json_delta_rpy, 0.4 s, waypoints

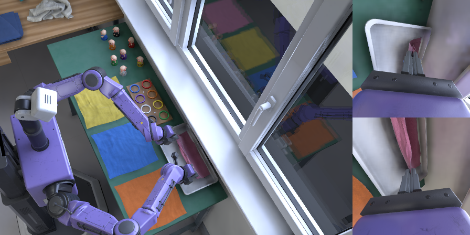R 648 -255 799, 65 4 -76, 76 5 65, 2. L 634 -45 799, 65 4 -76, 75 4 65, 4. Base. Camera 167 -734 2410, 28 42 -86, 92 -38 11

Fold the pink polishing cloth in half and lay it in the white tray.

{"right": {"position": {"x": -22.3, "y": -1.6, "z": -24.0}, "rotation": {"roll": -0.4, "pitch": 10.0, "yaw": 0.0}, "grip": 0.00}, "left": {"position": {"x": -22.3, "y": -1.6, "z": -24.0}, "rotation": {"roll": -0.6, "pitch": 10.0, "yaw": -0.1}, "grip": 0.03}}
